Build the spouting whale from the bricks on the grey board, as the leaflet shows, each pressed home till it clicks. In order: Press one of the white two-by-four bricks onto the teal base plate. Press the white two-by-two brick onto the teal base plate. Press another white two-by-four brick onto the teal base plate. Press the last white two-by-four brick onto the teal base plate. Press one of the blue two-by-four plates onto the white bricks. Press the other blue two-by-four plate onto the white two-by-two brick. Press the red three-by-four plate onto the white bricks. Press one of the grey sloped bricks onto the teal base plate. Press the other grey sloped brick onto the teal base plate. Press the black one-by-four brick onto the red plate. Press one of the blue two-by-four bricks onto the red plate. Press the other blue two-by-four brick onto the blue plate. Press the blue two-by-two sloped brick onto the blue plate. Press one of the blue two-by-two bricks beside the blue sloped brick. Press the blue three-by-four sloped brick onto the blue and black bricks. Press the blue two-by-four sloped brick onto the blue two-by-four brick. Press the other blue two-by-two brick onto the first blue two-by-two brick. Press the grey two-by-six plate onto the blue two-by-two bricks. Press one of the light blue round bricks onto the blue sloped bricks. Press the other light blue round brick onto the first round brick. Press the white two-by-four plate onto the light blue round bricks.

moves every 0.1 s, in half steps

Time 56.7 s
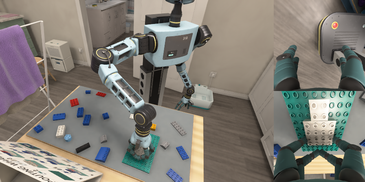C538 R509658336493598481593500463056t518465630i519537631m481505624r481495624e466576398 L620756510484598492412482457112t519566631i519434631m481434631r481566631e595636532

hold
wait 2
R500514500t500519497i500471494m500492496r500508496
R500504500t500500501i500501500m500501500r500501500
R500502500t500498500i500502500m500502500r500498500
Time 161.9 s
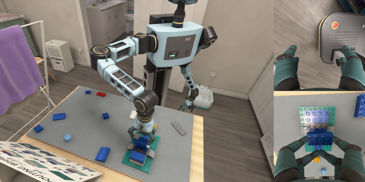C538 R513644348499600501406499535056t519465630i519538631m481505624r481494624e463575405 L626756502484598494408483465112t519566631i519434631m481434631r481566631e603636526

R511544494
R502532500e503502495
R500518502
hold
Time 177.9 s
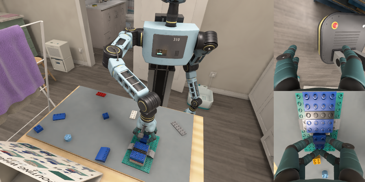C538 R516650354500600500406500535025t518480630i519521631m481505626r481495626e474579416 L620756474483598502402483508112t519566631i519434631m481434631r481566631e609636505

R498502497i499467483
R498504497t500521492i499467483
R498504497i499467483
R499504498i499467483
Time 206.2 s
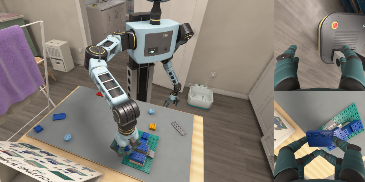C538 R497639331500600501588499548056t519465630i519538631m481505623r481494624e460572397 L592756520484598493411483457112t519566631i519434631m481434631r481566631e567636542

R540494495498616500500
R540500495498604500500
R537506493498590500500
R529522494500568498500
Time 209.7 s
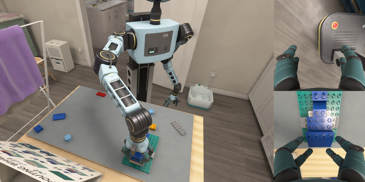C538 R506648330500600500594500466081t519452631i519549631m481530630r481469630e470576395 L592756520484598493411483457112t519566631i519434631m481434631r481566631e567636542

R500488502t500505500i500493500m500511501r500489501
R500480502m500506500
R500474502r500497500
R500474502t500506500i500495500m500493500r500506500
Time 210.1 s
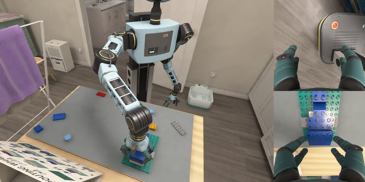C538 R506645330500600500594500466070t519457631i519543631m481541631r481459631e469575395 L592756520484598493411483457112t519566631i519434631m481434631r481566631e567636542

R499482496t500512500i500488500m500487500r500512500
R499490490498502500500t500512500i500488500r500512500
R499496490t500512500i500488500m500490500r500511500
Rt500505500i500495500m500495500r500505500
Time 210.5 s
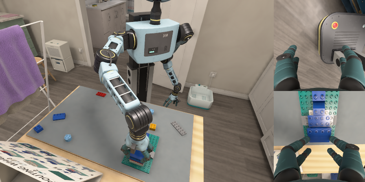C538 R506643328500600500594500466045t519471631i519532631m481529631r481470631e470575395 L592756520484598493411483457112t519566631i519434631m481434631r481566631e567636542

R500500500500500500500t500504500i500495500m500496500r500505500
Ri500496499m500497500r500504499
Rt500509498i500486497m500487497r500514496
Rt500503499i500495499m500495499r500505499
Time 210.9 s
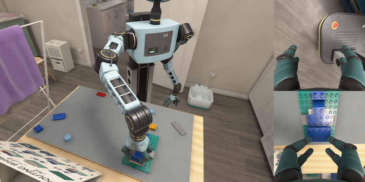C538 R506643328500600500594500466036t519475631i519527631m481525631r481475631e471575395 L592756520484598493411483457112t519566631i519434631m481434631r481566631e567636542

Rt500499501i500501501m500502501r500497501
Rt500496501i500504501
R500502502i500503501m500505501r500495501
R500506502
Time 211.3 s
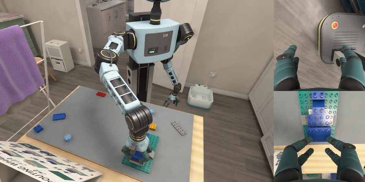C538 R506643328500600500594500466033t519475631i519524631m481524631r481476631e471575395 L592756520484598493411483457112t519566631i519434631m481434631r481566631e567636542

R500508502
R500510502
R500516502
R500526502
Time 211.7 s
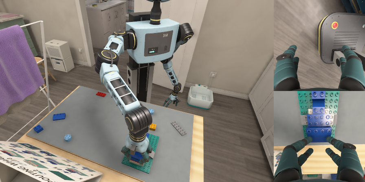C538 R506644328500600500594500465034t519475631i519525631m481525631r481475631e472576395 L592756520484598493411483457112t519566631i519434631m481434631r481566631e567636542

R500534502t500500501
R500540502
R500540500
R500542500i500500501
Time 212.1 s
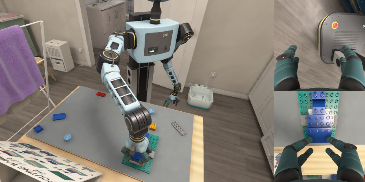C538 R506645328501600500594499465034t518476630i519526630m481525631r481475631e473577395 L593756520484598492411482457112t519566631i519434631m481434631r481566631e567636541

R502542500
R502540502
Rt501498503
Ri500499502
Rt501497503
R501504494500500500500t501495503i500499502m500501500r500499500
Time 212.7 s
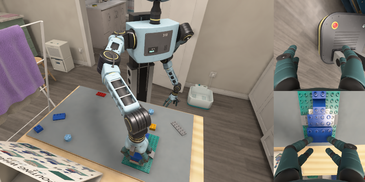C538 R506645328501600501594500465034t518477630i519526631m481525631r481475631e473577395 L592756520484598492411482457112t519566631i519434631m481434631r481566631e567636541

hold
R501506496t501494502
L500500500
hold
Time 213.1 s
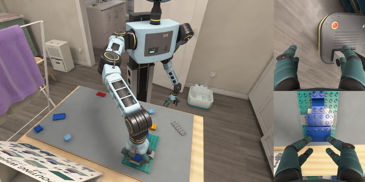C538 R506645327501600502594500465035t519474632i519525632m481526631r481474631e474577395 L593756520484598493411483457112t519566631i519434631m481434631r481566631e567636542

Rt500496500
Ri500501499
R496496502
R494476503t499496500
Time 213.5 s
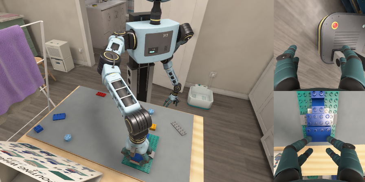C538 R506645327501600502594500465036t519473632i519525632m481526631r481474631e474577395 L593756520484598493411483457112t519566631i519434631m481434631r481566631e567636542

R472460516498498500500t499485499i500512499m500511500r500489500
R434452539500494500500t500484499i500517500m500517500r500483500
R397464562500490500500t500489499
R369484576500484500500t500496500
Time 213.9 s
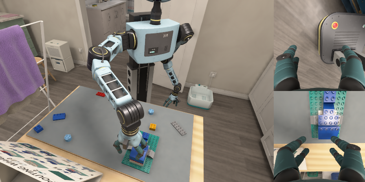C538 R497638332500600501595500468066t519457631i519539632m481539631r481461631e459572398 L593756520484598493411482457112t519566631i519434631m481434631r481566631e567636542

R358500583500482500500
R354508586502480500500
R356510587502478500500
R356510587502476500500
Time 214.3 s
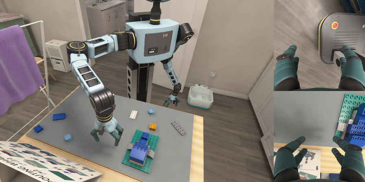C538 R472639346501600500598499479070t518457631i519542631m481542631r481458631e434573412 L592756520484598493411483457112t519566631i519434631m481434631r481566631e567636542

R354510587502474500500
R354510586500474500500
R354510586500474502500
R354510586500474502500e446534616
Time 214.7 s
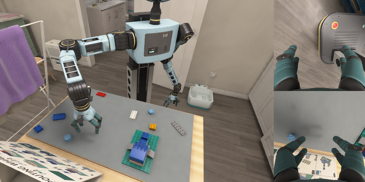C538 R450641358501600499600498492070t518457631i519542631m481542631r481457631e419578431 L592756520484598493411483457112t519566631i519434631m481434631r481566631e567636542

R354510586502474502500e458534614
R354510586502474502500e470534611
R356510585500476502500e479524602
R357510583500478502500e488522590
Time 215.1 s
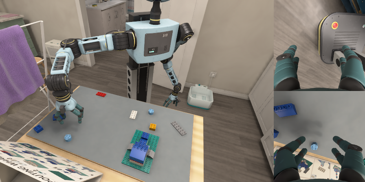C538 R422643374502600499600499509070t518457631i519542631m481542631r481457631e413584451 L592756520484598493411483457112t519566631i519434631m481434631r481566631e567636542

R367512578500482502500
R380514570500486502500
R403522559502490502500
R425530544502492502500
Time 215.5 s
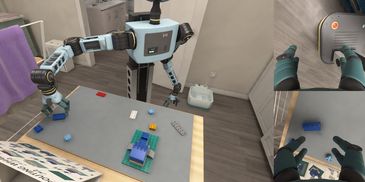C538 R401645386502600499598498519070t518457631i519542631m481542631r481457631e412586462 L592756520484598493411483457112t519566631i519434631m481434631r481566631e567636541

R451536529e502508514
R474532515
R491524507
R498512502
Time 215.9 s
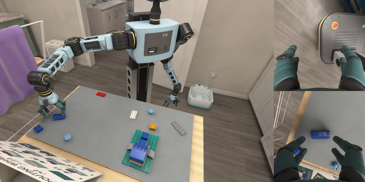C538 R394651390502600499598499521070t518457631i519542631m481542631r481457631e412587464 L592756520484598493411483457112t519566631i519434631m481434631r481566631e568636541

hold
R502500500
R502500500
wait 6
R502500498
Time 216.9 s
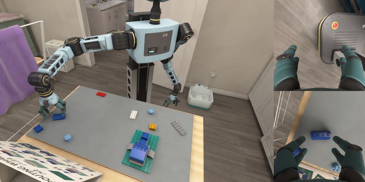C538 R394652390501600499598499521070t518457631i519542631m481542631r481457631e412587464 L592756520484598493411483457112t519566631i519434631m481434631r481566631e568636541

hold
hold
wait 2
R504504499
R506510497500500502500
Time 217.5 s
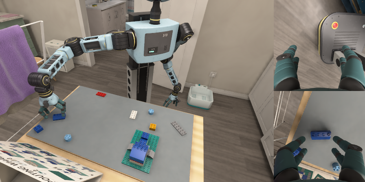C538 R394652390501600499598499521070t518457631i519542631m481542631r481457631e412587463 L592756520484598493411483457112t519566631i519434631m481434631r481566631e568636541

R508514497
R510516497
R508522497500498502500
R506530497
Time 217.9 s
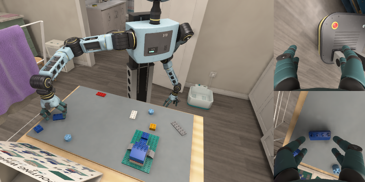C538 R395655389500600500598500521070t518457631i519542631m481542631r481457631e412587463 L592756520484598493411483457112t519566631i519434631m481434631r481566631e568636541

R502530500
R502524500t500506500i500495500m500494500r500506500
Rt500512500i500489500m500488500r500512500
R502506500t500512500i500489500m500488500r500512500
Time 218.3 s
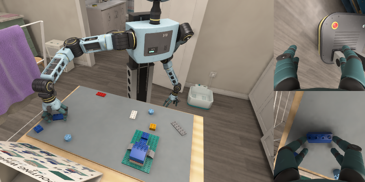C538 R395660389500600500598500521064t518460631i519540632m481540631r481460631e412587461 L592756520484598493411483457112t519566631i519434631m481434631r481566631e568636541

Rt500499500i500501500m500488500r500512500
Rt500506499i500490499m500493499r500507499
Rt500519496i500471493m500477493r500523493
Rt500531491i500455484m500464484r500536484
